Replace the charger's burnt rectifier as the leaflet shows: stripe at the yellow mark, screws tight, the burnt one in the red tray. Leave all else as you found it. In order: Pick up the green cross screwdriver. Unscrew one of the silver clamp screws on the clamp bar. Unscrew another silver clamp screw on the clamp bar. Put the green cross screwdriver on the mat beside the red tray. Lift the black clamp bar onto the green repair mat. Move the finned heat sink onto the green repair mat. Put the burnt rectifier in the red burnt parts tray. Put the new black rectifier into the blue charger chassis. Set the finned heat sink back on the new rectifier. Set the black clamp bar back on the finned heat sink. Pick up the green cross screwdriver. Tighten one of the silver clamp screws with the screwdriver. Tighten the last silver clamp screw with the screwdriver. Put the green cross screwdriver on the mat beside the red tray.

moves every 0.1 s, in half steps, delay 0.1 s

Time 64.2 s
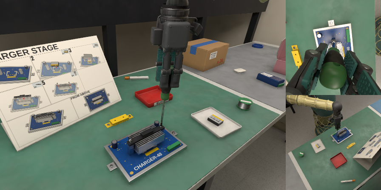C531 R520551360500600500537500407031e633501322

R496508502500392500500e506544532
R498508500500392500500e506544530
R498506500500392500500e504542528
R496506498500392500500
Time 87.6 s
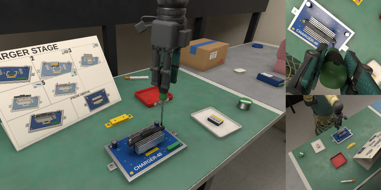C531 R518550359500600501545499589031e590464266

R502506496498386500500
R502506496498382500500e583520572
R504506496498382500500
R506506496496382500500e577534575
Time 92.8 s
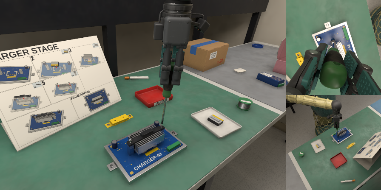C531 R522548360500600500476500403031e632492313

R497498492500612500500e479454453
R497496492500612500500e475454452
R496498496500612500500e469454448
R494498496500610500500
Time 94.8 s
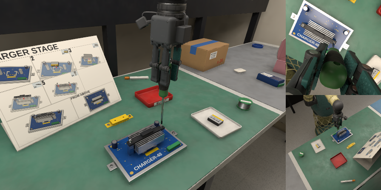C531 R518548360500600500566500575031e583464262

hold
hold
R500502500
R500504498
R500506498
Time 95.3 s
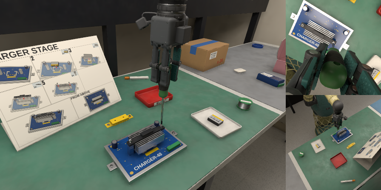C531 R518549360500600500566500575031e583464262

R500508498500488500500
R498510498500468500500e525500520
R498510496500440500500e546502535
R500506496498408500500e569504551
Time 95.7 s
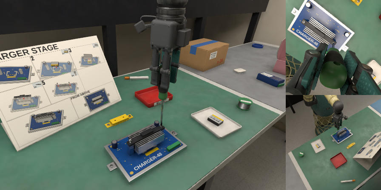C531 R518550360501600501545499589031e588464266

R502506496498390500500
R504506496498384502500e586516570
R504506494498382500500
R504506494496382500500e579530573
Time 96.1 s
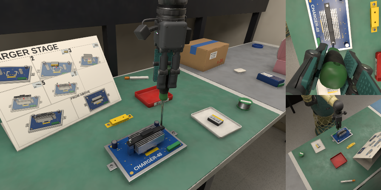C531 R518550359501600502473499596031e600466275

R504506496496382500500
R508506499496382500500e571540575
R508506499496382500500e567544575
R508506501496382500500e559548572
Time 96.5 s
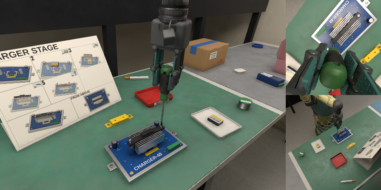C531 R520550358500600502404500528031e619474292

R508506501496382500500e552552568
R508504503498380500500e544554565
R508504505498384498500e538554563
R506504506498386498500e530552558
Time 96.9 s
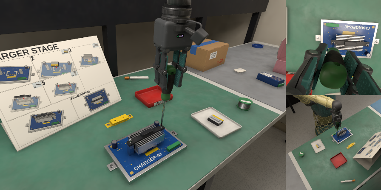C531 R521550358499600501412500453031e627482302

R504504506498386498500
R504504506500388498500e519550549
R502504506500388498500
R500504506500390498500e511548545
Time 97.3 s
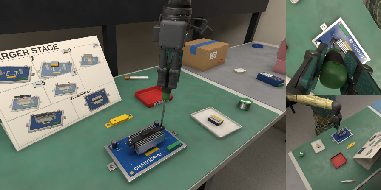C531 R521550360500600500488500401031e633495316

R500504506500392498500
R498504506500392500500
R496504506500392500500e502546536
R496504504500394500500
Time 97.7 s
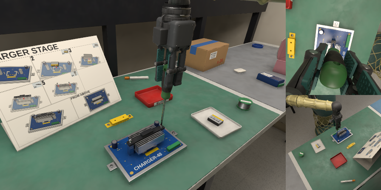C531 R521550361500600501564501423031e634504324

R494504502500392500500e498542532
R494504500500392500500
R494504500500392500500e496540528
R494504498498392500500
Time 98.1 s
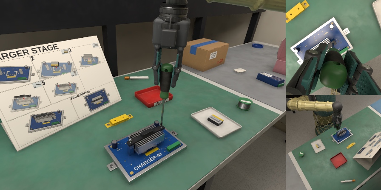C531 R519550361500600501600500494031e634512329

R496504498498394500500e496540526
R496504496500392500500
R498504494498392500500e496536524
R498504494500400498500
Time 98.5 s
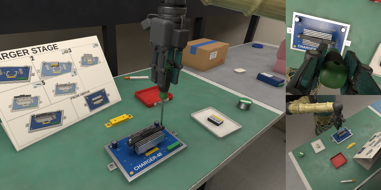C531 R518550360499600501573500568031e633519334

R498504496498428498500e493526516
R500504498498456498500
R500504498498480498500
hold
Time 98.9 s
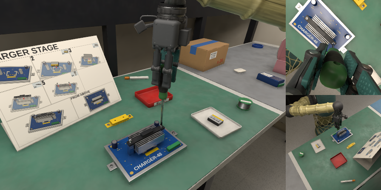C531 R518550360499600500543500590031e632523336

hold
hold
R500502500
R500498500498502498500
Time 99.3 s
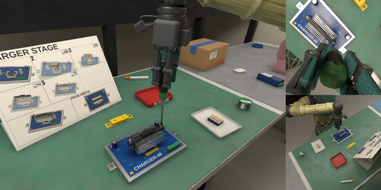C531 R518550360499600500542500591031e632523336

R500492500498508498500
R502486500500522498500
R502488500500554498500e501480488
R502492502500586500500e503476486
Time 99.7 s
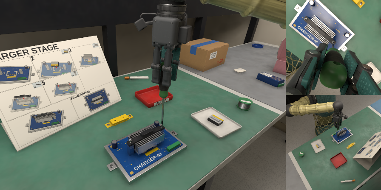C531 R518548360500600500554500584031e632521336

R504496506500602500500e507472482
R504498504500606500500
R504498502500606500500e508466476
R506498502500606500500
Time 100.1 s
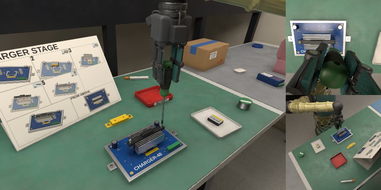C531 R519548361500600500597500523031e633515332

R508498501500606500500e508466474
R508498499500608500500e508466474
R506498496500606500500e506464472
R504498496500606500500
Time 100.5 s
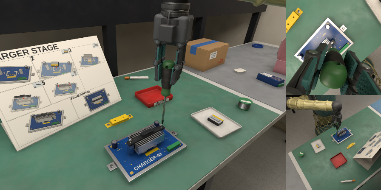C531 R521548361500600500577500437031e634505325

R504498494500606500500e500462468
R503498492500608500500
R503498492500606500500e496460466
R503498492500606500500e494460466
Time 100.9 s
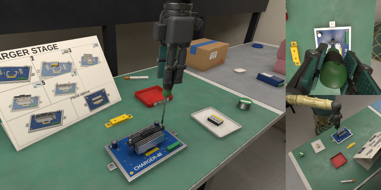C531 R522548360500600500517500402031e634499319

R501498492500608500500e489456461
R499498492498610500500e483454455
R497498492500612500500e477452452
R494498494500612500500e473454450
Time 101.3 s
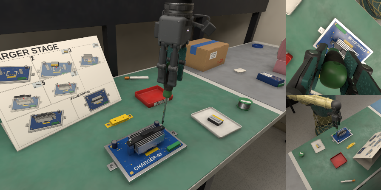C531 R522548359500600500439500421031e632489311

R494498494500612500500
R492498495500612500500e464454445
R492498495500612500500e460456445
R492500497500612500500e454458443
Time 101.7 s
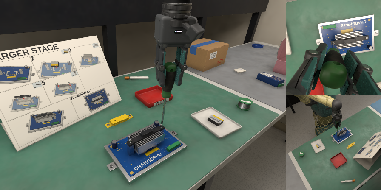C531 R520548358500600500400500494031e625479299

R492498499500612500500e448462440
R492498501500612500500e444464440
R492498503500612500500e440466440
R494498504500612500500e434470440
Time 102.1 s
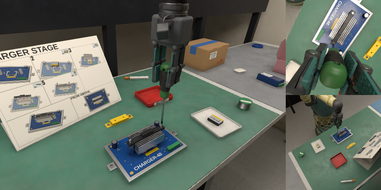C531 R519548358500600499438500579031e610469283

R496498504500612500500
R496500506500610500500e428482439
R497500508500610498500
R499500508500610498500e423492445
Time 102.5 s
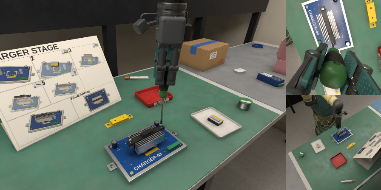C531 R518548360500600499518501598031e594465270

R500498504502594500500e437496456
R502498502502564500500
R502498502500536500500
hold
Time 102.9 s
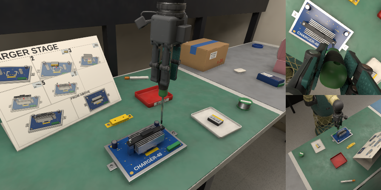C531 R518548360500600500565500576031e584464263

hold
hold
R500500498500500500500
hold
R500502500
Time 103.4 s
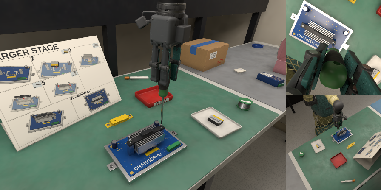C531 R518548360500600500566500575031e584464263

R500504500
R500506500
R498506498500490500500
R498510496500470500500
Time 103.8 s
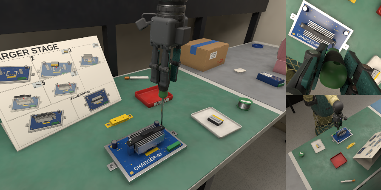C531 R518549360500600500564500577031e584464263

R500510496500442500500e544500531
R502506494500412500500e569502549
R504506494498392500500
R506506494498384500500e586516568
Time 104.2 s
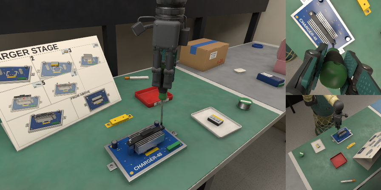C531 R518550359500600501508499600031e596465271

R506506496498382500500
R508504499496382500500e579530575
R508504501496382500500e575536577
R508504501498380500500e567540575
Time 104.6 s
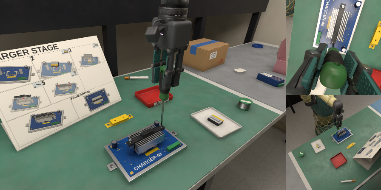C531 R519550358500600501436499577031e609468281

R506504500498382500500e559544572
R506504502498382498500
R504504504498382498500e546550569
R504504506498382500500
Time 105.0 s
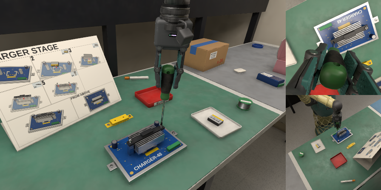C531 R520550359500600501401500487031e624479299

R504504506498384500500e536554563
R502504504500386500500
R500504504500386500500e523550552
R498504504500386500500
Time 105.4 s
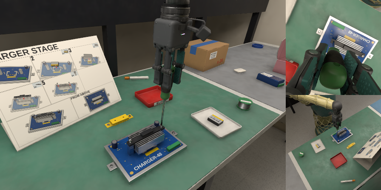C531 R520550360500600500446500416031e630490311

R498504504500388500500e517548547
R498504502500388502500
R498504500500388502500e513548541
R498504500500388502500
